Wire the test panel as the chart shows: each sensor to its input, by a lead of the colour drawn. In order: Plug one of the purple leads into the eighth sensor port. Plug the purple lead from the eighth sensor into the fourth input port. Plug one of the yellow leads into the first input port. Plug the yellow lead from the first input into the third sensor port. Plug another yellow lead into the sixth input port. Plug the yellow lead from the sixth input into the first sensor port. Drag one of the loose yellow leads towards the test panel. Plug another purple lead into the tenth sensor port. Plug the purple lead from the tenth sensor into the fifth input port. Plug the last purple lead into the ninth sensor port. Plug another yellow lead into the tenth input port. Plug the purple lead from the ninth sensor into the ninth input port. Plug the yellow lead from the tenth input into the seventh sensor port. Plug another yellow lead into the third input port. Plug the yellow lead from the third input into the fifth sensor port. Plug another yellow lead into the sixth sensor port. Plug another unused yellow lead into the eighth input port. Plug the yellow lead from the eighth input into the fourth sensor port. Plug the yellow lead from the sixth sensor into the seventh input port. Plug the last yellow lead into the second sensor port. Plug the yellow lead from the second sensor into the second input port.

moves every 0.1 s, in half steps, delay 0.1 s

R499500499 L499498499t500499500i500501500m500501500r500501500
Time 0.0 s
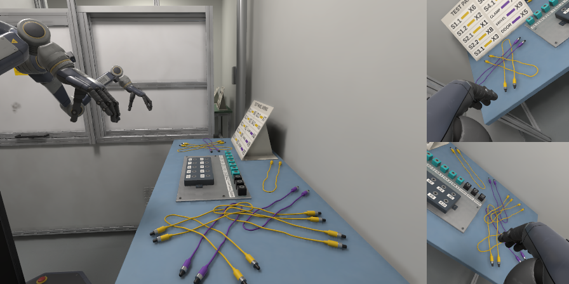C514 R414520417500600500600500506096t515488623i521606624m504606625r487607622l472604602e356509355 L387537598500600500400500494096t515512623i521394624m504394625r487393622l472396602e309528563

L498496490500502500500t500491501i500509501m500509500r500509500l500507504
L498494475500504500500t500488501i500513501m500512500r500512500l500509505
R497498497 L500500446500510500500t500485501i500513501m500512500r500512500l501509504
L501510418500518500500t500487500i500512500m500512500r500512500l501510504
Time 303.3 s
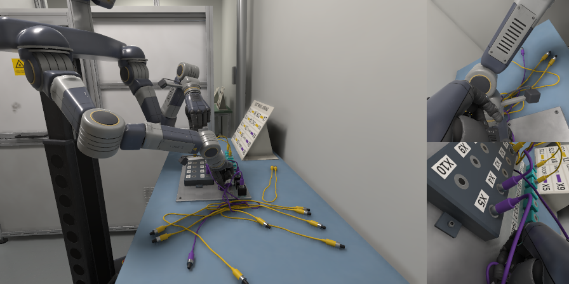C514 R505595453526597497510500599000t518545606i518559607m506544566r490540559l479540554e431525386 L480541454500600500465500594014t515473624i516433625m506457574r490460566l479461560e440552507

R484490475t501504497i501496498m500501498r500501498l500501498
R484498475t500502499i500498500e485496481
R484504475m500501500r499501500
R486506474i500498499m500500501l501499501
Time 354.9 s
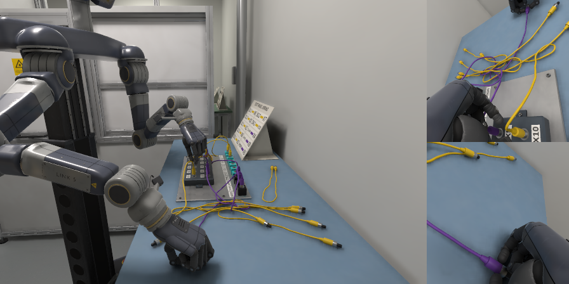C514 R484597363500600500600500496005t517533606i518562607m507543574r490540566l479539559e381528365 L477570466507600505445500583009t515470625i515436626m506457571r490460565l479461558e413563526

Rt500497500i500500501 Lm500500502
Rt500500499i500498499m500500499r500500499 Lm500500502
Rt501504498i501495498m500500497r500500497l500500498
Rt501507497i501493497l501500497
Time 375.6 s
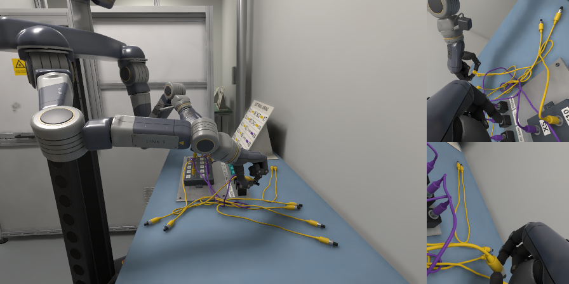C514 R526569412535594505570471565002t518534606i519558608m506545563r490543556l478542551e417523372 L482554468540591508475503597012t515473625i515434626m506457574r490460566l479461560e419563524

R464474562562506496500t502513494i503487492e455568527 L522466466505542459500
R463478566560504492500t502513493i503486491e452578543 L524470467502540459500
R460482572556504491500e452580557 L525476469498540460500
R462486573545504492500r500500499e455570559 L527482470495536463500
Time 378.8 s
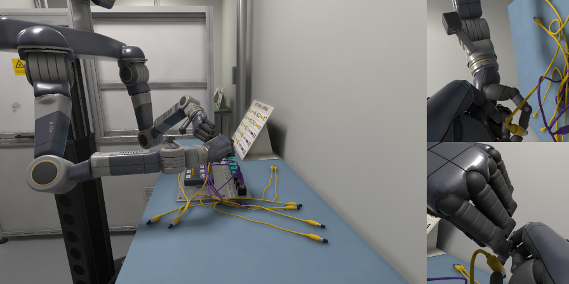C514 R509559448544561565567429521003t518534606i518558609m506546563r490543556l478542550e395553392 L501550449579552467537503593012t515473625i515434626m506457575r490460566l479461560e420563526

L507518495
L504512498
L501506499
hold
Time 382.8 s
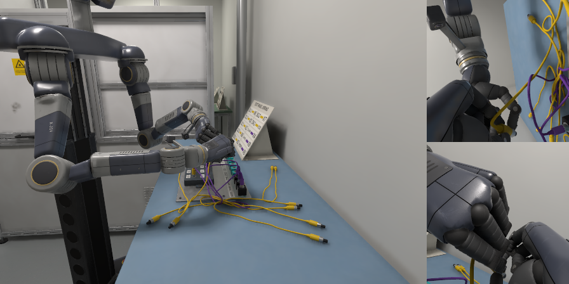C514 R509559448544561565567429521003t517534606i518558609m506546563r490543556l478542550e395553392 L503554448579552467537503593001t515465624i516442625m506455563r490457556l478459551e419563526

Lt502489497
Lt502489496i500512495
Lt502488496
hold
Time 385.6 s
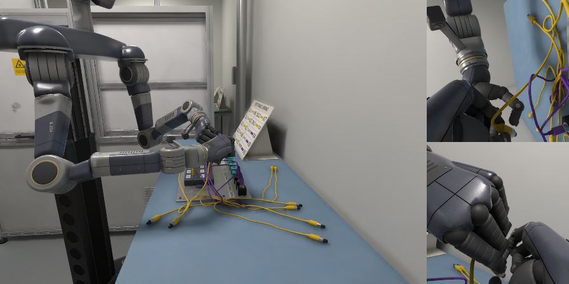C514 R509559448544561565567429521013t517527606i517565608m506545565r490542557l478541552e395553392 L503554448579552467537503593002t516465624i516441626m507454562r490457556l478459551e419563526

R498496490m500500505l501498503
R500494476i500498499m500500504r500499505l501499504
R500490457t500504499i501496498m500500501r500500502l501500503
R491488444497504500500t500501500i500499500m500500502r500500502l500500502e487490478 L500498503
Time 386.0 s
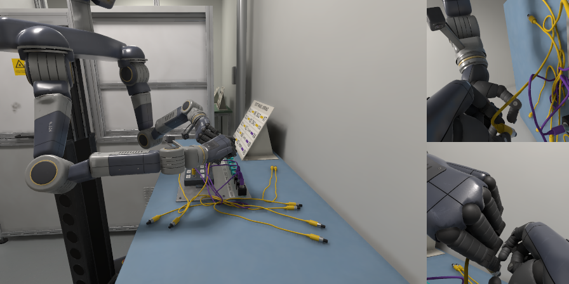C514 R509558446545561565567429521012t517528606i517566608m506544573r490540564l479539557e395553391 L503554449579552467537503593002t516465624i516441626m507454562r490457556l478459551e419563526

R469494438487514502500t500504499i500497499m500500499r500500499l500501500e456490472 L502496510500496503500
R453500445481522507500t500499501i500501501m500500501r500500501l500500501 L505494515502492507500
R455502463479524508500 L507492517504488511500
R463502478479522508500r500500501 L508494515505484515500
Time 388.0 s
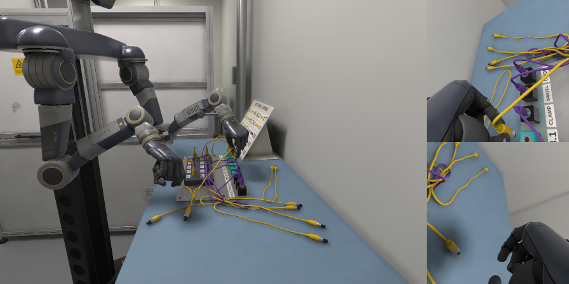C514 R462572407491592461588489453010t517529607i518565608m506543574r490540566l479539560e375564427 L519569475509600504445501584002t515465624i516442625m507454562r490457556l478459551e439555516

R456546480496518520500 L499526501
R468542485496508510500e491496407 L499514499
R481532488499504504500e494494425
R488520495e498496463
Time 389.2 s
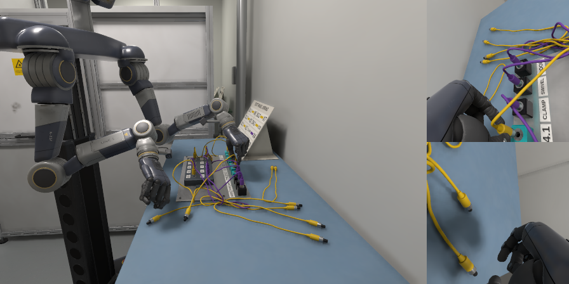C514 R451583402470587460580500440010t517529607i518565608m506543574r490540566l479539560e374563416 L519576476506600502444502583002t515465624i516442625m507454562r490457556l478459551e437556517

L499502501497500503500
L497504500
L497504500
L499506501
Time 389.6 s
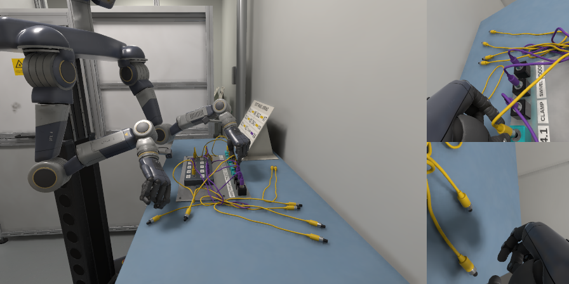C514 R451583402470587460580500440010t517529607i518565608m506543574r490540566l479539560e374563416 L519577476502600498445503583002t515465624i516442625m507454562r490457556l478459551e438556517

L499508501
hold
Lt503487496i502513496
Lt503484495i503515495
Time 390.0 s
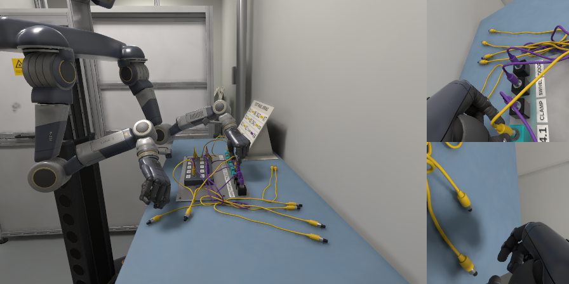C514 R451583402470587460580500440010t517529607i518565608m506543574r490540566l479539560e374562416 L519578476502600498445503583002t515465624i516442625m507454562r490457556l478459551e437556517

Lt503482493i503518493
Lt503478492i503521491m500501501
L497506500t503477491i503524489
L496510502t503476490i504525488
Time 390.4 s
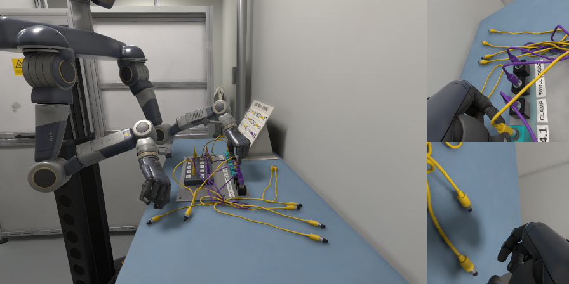C514 R451583402470587460580500440010t517529607i518565608m506543574r490540566l479539560e374563416 L519578476502600498445503583001t515464624i516442626m507455562r490457556l478459551e437556517

L496514502
L496516502t504476490
L496518502
L497520503
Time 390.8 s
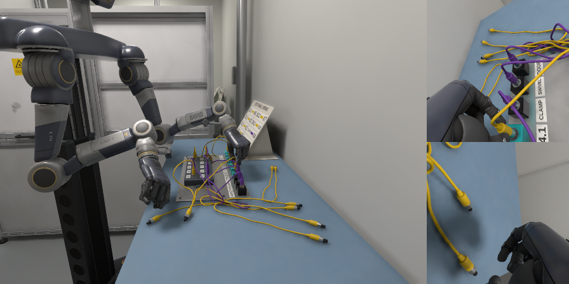C514 R451583402470587460580500440010t517529607i518565608m506543574r490540566l479539560e374562416 L519579476503600497445504583000t514464624i518442625m507455563r490457556l478459551e437556517

L497522503
L496524502
hold
hold
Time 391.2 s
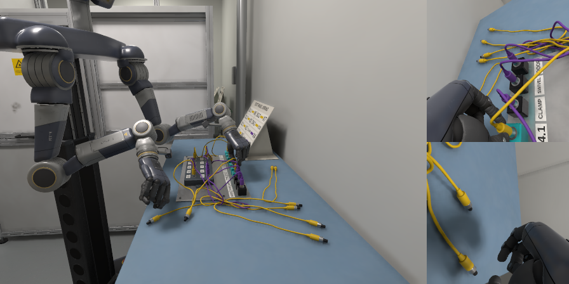C514 R451583402470587460580500440010t517529607i518565608m506543574r490540566l479539560e374563416 L519580476503600497445504583000t514464624i518442625m507455563r490457556l478459551e436556517

Lt506476490
hold
R500490500 L496512502
R500472500 L496508502
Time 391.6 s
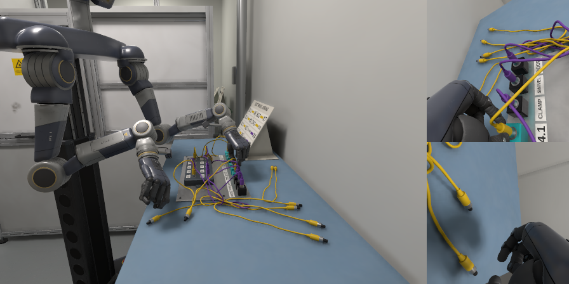C514 R451583402470587460580500440010t517529607i518565608m506543574r490540566l479539560e374563416 L519580476503600497445504583000t514464624i518442625m507455563r490457556l478459551e436556517

R499458501508500494500 L496504502t504486496i501514495
R496452499524502482500 Lt500499500i500501500
R496470496530502476500e486492450 L496504502t500501500i500499500
R497516495523502480500 L494498500t500502500i500498500
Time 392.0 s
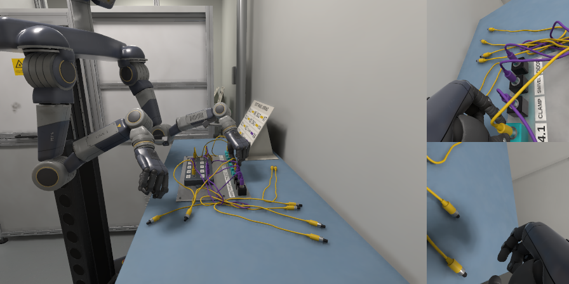C514 R451574402478593471579500439010t517529607i518565608m506543574r490540566l479539560e375563420 L519580476502600498445503583002t514465624i518441626m507455563r490457556l478459551e437556517

R494548498515502489500 L496488499t500503499i500497499
R494546500e479478436 L497476500t500503500
R496528502e496484459 L499466501
Re502494483 L500462503t500502500i499499500m500501503r500501502l500501501
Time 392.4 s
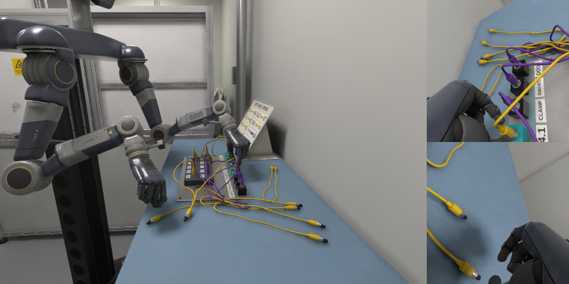C514 R451583402484597480579500439010t517529607i518565608m506543574r490540566l479539560e369559403 L519577476502600498445503583007t514469624i518438625m507455563r490457556l478459551e437556517

L499466501i498499500m500500506r500503503l501503503
L499474501t501501500m500500506r500502506l500502505
L499484501i499499500m500500506r500501504l500501503
Li499499501m500501505r500500503l500500502
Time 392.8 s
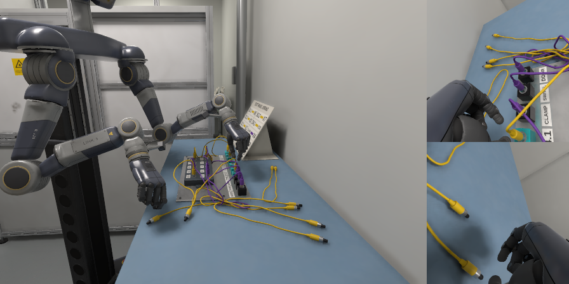C514 R451583402484597480579500439010t517529607i518565608m506543574r490540566l479539560e368558401 L519570476502600498445503583009t515470624i516437625m507456569r490460561l478461555e440555516

Lr500500502l501500502
Li499500500m500500502r500500502
Lr500500502l500500502
R499504501 L497498500r500500502l500500502
R500516503 Lr500500502
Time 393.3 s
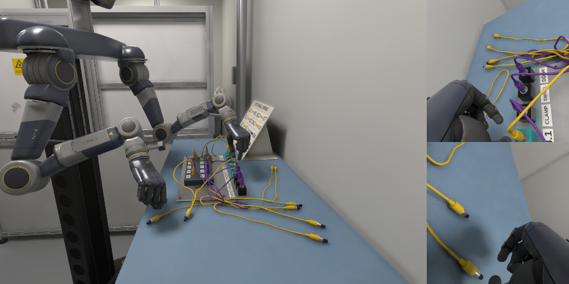C514 R451583402484597480579500439010t517529607i518565608m506543574r490540566l479539560e368558401 L519570476502600498445503583009t515470624i515436625m507457573r490460564l479461558e440555516

R499528501
R497538500e498486472
R497542500e501482466
R499538501e502490480 Lm500500501
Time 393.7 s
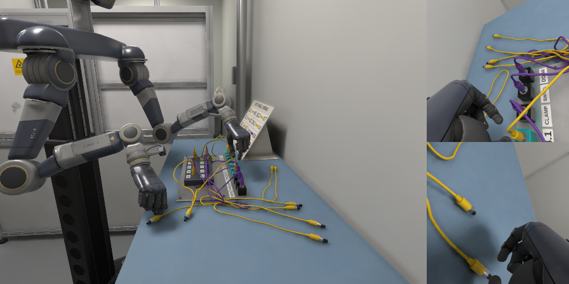C514 R451589402484597480579500438010t517529607i518565608m506543574r490540566l479539560e368556397 L519570476502600498445503583009t515470624i515436625m507457573r490460566l479461559e440555516

R499530501
R497520503
R499510501
R497504500
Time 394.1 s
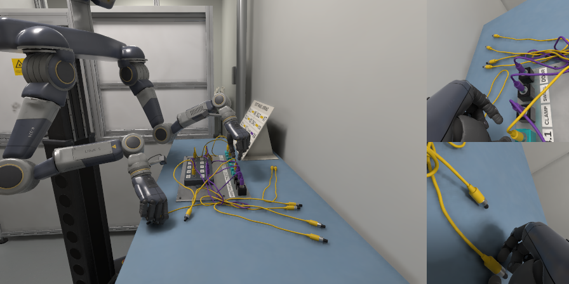C514 R451596402484597480579500439010t517529607i518565608m506543574r490540566l479539560e367555394 L519570476502600498445503583009t515470624i515436625m507457574r490460566l479461559e440555516

R497504500
R499508501 L499500501
R499508501
Rt500503500i500497501
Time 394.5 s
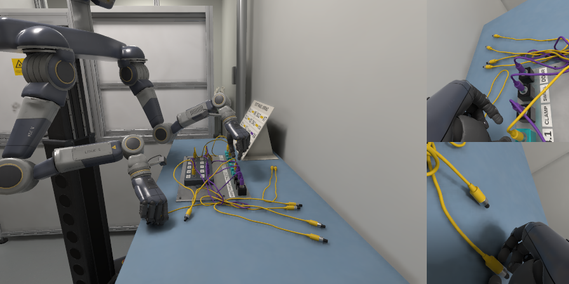C514 R451597402485597480579499438010t517529606i518564607m506543574r490540566l479539560e367554394 L519570476502600498445503583009t515470624i515436625m507457574r490460566l479461559e440555516

Rt500505500i500496501
hold
Ri500496501
Ri500496501
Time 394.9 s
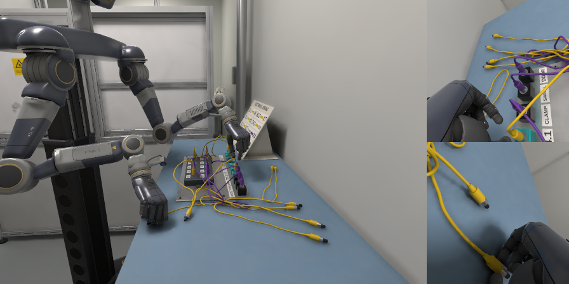C514 R452597402485597480579499438004t517533606i518562607m506543574r490540566l479539560e367554394 L519570476502600498445503583009t515470624i515436625m507457574r490460566l479461559e440555516

Rt500497500i500499501
Rt501500499i500499500m500500499r500500499l500500499
Rt501503498i501497499m500500497r500500497l500500497
Rt501506497i501494498l501500497
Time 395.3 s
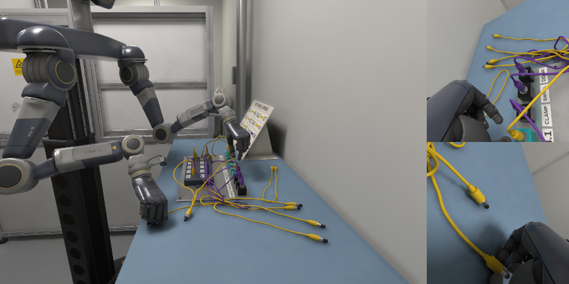C514 R452597402485597480579499438004t517533606i518560607m506543574r490540566l478539560e367554394 L519570476502600498445503583009t515470624i515436625m507457574r490460566l479461559e440555516

Rm500500497r500500497
Rt501506498i501494498m500500497r500500497l501501498
Rm500500497l501501498
Rm500500497r500500497l500500498
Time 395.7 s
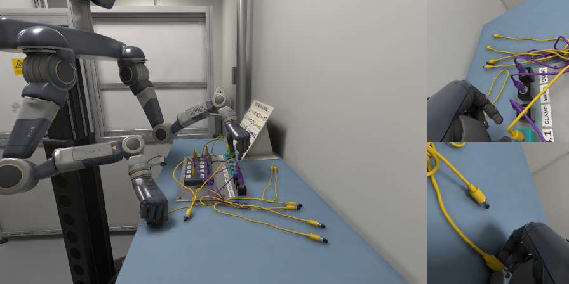C514 R452597402485597479579499438002t518535605i518559606m506543570r490540563l479539557e367554394 L519570476502600498445503583009t515470624i515436625m507457574r490460566l479461559e440555516

R495500503m500500497l500500498
R495492503m500500497r500501497l500500498
R499480501
R499468501t500504499i501496499m500501497r500501498l500501498
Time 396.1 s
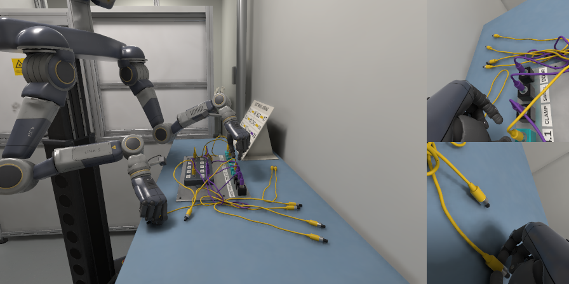C514 R451596402485597480579500438001t518535605i519559606m506543566r490540559l479540553e367554394 L519570476502600498445503583009t515470624i515436625m507457574r490460566l479461559e440555516

R499464501t500501500i500497500
R499464501m500501499r499501499l500501499
R499478501t500502499m500500501
R497492500t500504499r500501500l500500501
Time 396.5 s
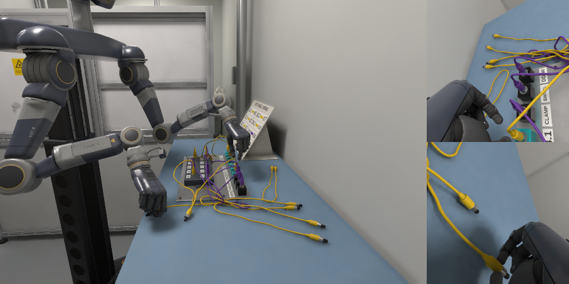C514 R451589402484597480579500439003t518534606i518559608m506544563r490541557l478541552e369555395 L519570476502600498445503583009t515470624i515436625m507457574r490460566l479461559e440555516

R497498500
hold
hold
hold
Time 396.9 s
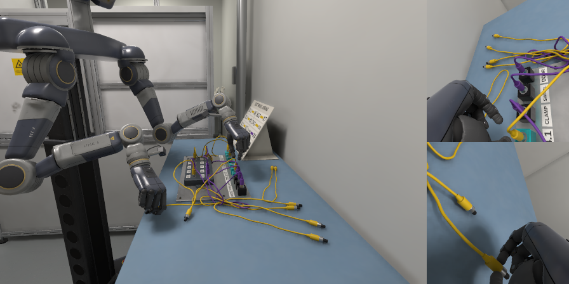C514 R451588402484597480579500439002t518534606i518559608m506544564r490542557l478541552e369555395 L519570476502600498445503583009t515470624i515436625m507457574r490460566l479461559e440555516

Ri501496498m500500501r500500501
hold
R499502501
R499512501
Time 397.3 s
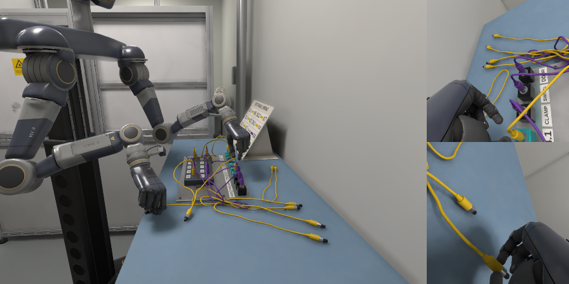C514 R451588402484597480579500439002t518534606i518559608m506544565r490542558l478541553e369555395 L519570476502600498445503583009t515470624i515436625m507457574r490460566l479461559e440555516

R499522501
R497528500
R497532500
R499526501
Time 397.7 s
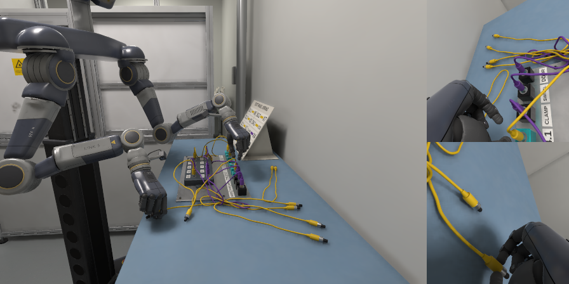C514 R451593402484597480579500439002t518534606i519559608m506544565r490542558l478541553e368555394 L519570476502600498445503583009t515470624i515436625m507457574r490460566l479461559e440555516

R499516501t500502499i500497499
Rt500501500i500499500
Rt500499500i500501500
Rt500498500i500503500
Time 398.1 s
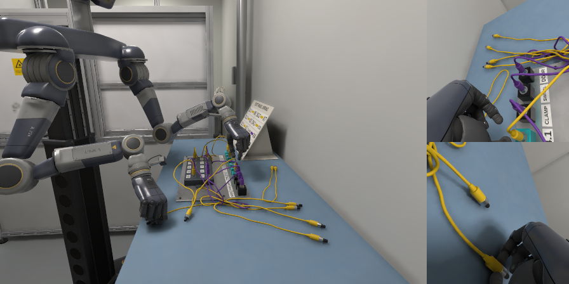C514 R451597402485597480579500439003t517534606i518559608m506544565r490542558l478541553e368554394 L519570476502600498445503583009t515470624i515436625m507457574r490460566l479461559e440555516

Rt500496500i500504500
Rt500495500i499507500m500500501r500500501l500500501
Rt500494501i499507501m500499505r500500502l500499503
Rt500495500i499506501m500500506l501499504
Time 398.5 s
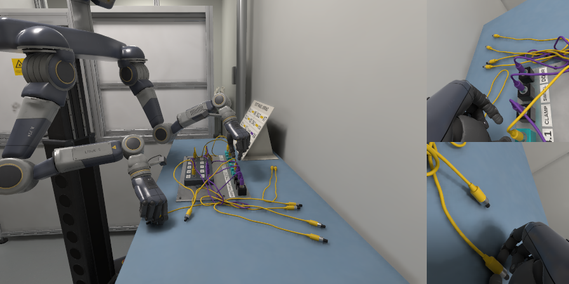C514 R451597402484597480579500439009t517530606i518563607m506544565r490542558l478541553e368554394 L519570476502600498445503583009t515470624i515436625m507457574r490460566l479461559e440555516

R499498501t500496500i499504501m500500506r500500502l500500503
R499492501i499503501m500500504r500500502l500500502
R499480501t500501500l500500502
R499464501t500503500i500499500r500500502e502506513
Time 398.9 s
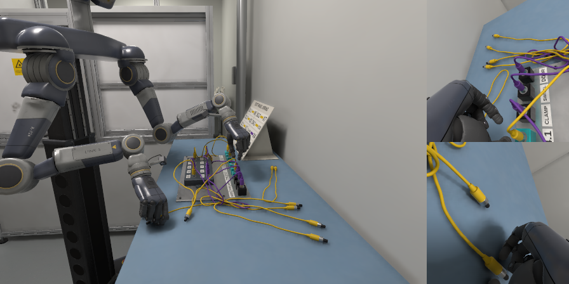C514 R451596402484597480579500439017t517525606i517569608m506544573r490542561l478540557e368554394 L519570476502600498445503583009t515470624i515436625m507457574r490460566l479461559e440555516

R499454501i500498500m500500501
R497454500i500498500r500500502
R497462500l501499501
R499476501r500499501
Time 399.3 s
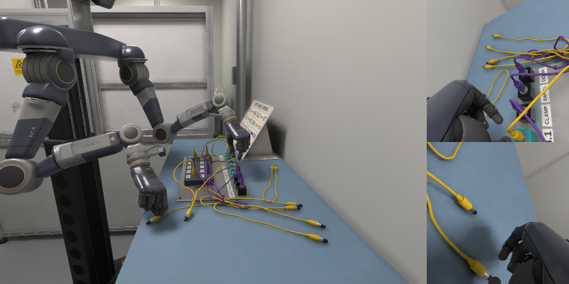C514 R451587402484597480579500439013t517527606i517568608m506543574r490542563l478540558e369555396 L519570476502600498445503583009t515470624i515436625m507457574r490460566l479461559e440555516

R499486501r500499501
hold
Rr500499501
hold
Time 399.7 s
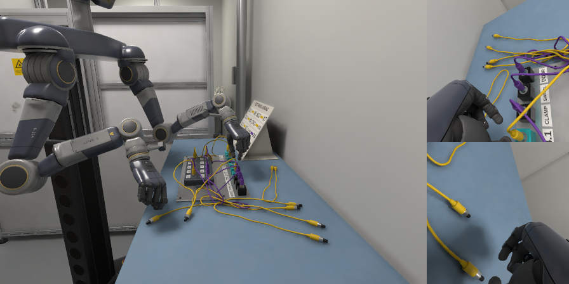C514 R451584402484597480579500439013t517528606i517567608m506543574r490540565l479539559e370556397 L519570476502600498445503583009t515470624i515436625m507457574r490460566l479461559e440555516

Rr500499501
R499494501i500499500
R503478503t500503499i500496499m500500499r500500499
R514460505503498497500t500501500i500499500m499500500r499500500
R539450508509492492500t500503499i500497499m500500499r500500499e541514520
R564452512516486488500t500499500i500499500m500500501r500500501e557506502
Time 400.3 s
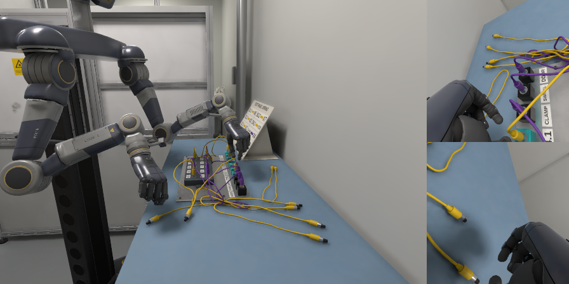C514 R453579402485597481579500439010t517529606i517565608m506543574r490540565l479539559e372558400 L519570476502600498445503583009t515470624i515436625m507457574r490460566l479461559e440555516

R583476515523482486500t500502500i500496499m500500499r500500499e551500497
R587506513525482484500t500499501i500500501m500500501r500500501
R569532510518488486500i500501500
R544546504511494491500t500499500
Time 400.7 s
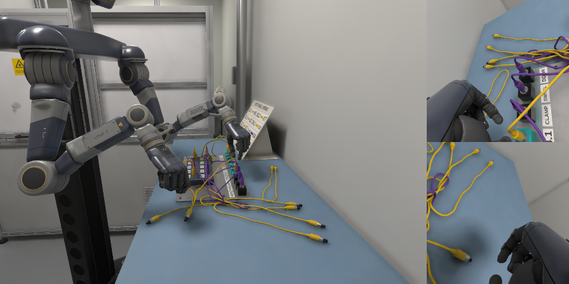C514 R470574406496600495586501449008t517530606i518563608m506543573r490540565l479539559e383558399 L519570476502600498445503583009t515470624i515436625m507457574r490460566l479461559e440555516

R521542503505496494500
R506530502
R500516500
hold
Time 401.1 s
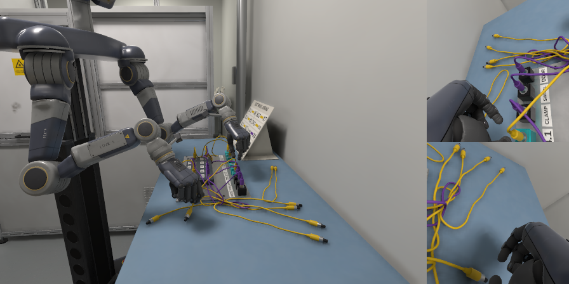C514 R477583407500600500588500453010t517529606i518565608m506543574r490540566l479539559e382559402 L519570476502600498445503583009t515470624i515436625m507457574r490460566l479461559e440555516

hold
hold
hold
R497498503500488500500
R498500506500474500500e490494484
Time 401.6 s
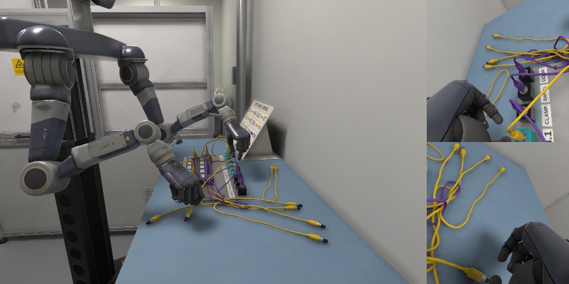C514 R477584407500600500588500452010t517529606i518565608m506543574r490540566l479539559e381559402 L519570476502600498445503583009t515470624i515436625m507457574r490460566l479461559e440555516

R497510503500474500500
R497520503500482500500
R497532503500490500500
R497540503
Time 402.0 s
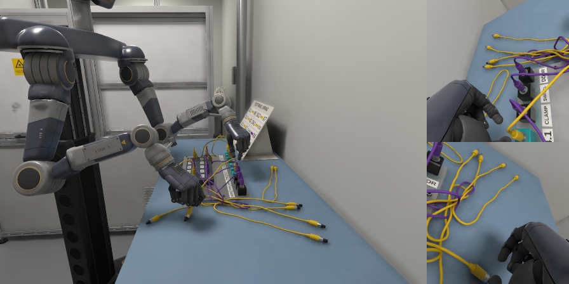C514 R477586407500600500595500468010t517529606i518565608m506543574r490540566l479539559e378558400 L519570476502600498445503583009t515470624i515436625m507457574r490460566l479461559e440555516

R497538503
R499530501
R497522500
R497514500
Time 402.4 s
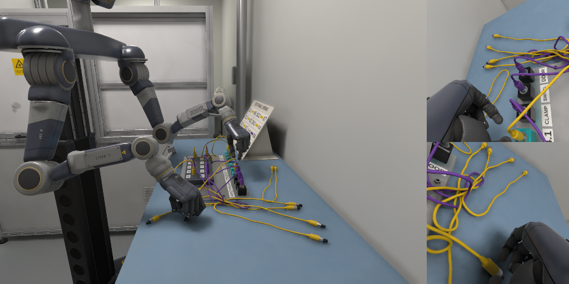C514 R477594408500600500595500469010t517529606i518565608m506543574r490540566l479539559e376560404 L519570476502600498445503583009t515470624i515436625m507457574r490460566l479461559e440555516

R497508500
hold
hold
hold
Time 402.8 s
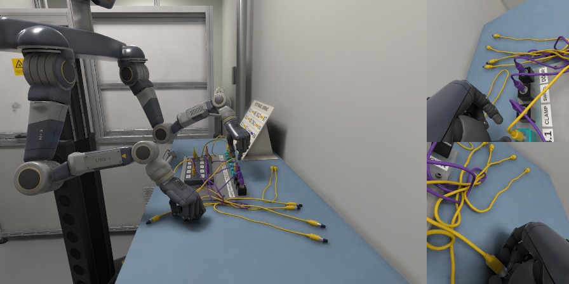C514 R477597407500600500595500469010t517529606i518565608m506543574r490540566l479539559e375560405 L519570476502600498445503583009t515470624i515436625m507457574r490460566l479461559e440555516

Rt500505500i500495500
hold
Ri500495500
Ri500495500
Rt500498500i500499500
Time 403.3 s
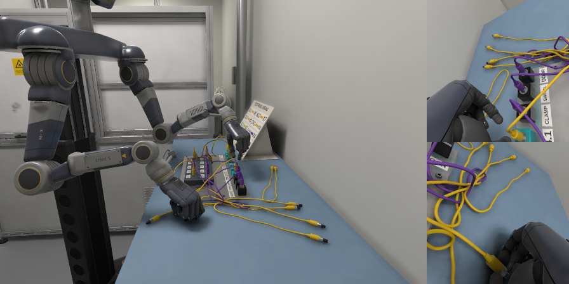C514 R477596407500600500595500469003t517533606i518560608m506543574r490540566l479539559e375560405 L519570476502600498445503583009t515470624i515436625m507457574r490460566l479461559e440555516

Rt501501498i501497498m500500498r500500498l500500499
Rt501505497i501495496m500500497r500500497l500500497
Rt501506497i501494497m500500497r500500497l501500497
Rt500506497i501493497m500500497r500500497
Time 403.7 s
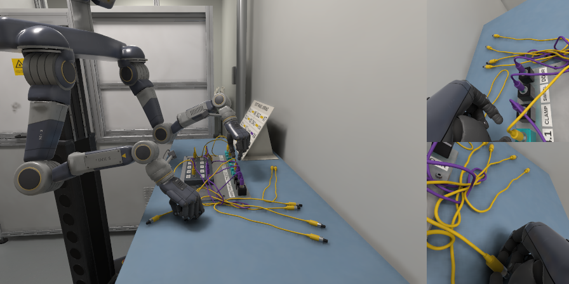C514 R477596407500600500595500469002t518534605i518558607m506543572r490540564l479539557e375560405 L519570476502600498445503583009t515470624i515436625m507457574r490460566l479461559e440555516

Rt500507498m500500497r500500497l501501498
Rm500500497r500500497l500500498
Ri501493497m500500497r500500497l500500498
R499496501t501507497m500500497r500500497l500500498
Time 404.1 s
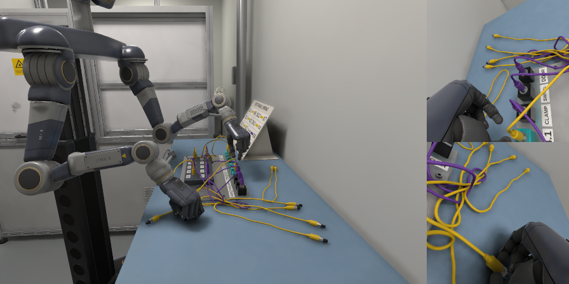C514 R477596407500600500595500469002t517534606i518558607m506543568r490540560l479539555e375560405 L519570476502600498445503583009t515470624i515436625m507457574r490460566l479461559e440555516

R499490501
R497480500m500500497r500501498l500501498
R497470500
R497466500
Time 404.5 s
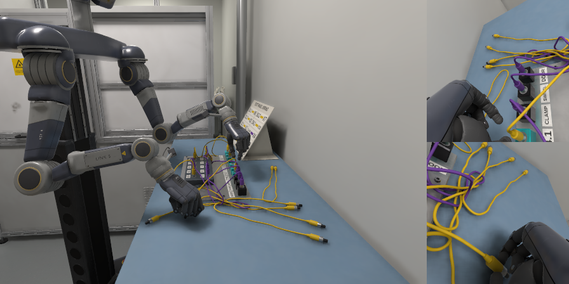C514 R477593407500600500595500469002t517534606i518558607m506543565r491540558l479540552e376560404 L519570476502600498445503583009t515470624i515436625m507457574r490460566l479461559e440555516

R499464501m500501499r499501499l500501499e513492477
R499472501
R499486501
Rm500501499r500502499
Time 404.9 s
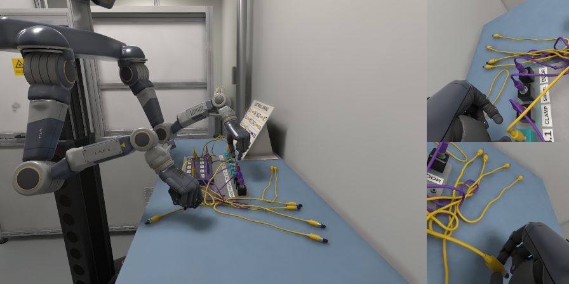C514 R477587408500600500595500469002t517534606i518558607m506544563r490541557l478541551e378559401 L519570476502600498445503583009t515470624i515436625m507457574r490460566l479461559e440555516

hold
hold
hold
hold
R497484503 L494488498t500502500i500498500
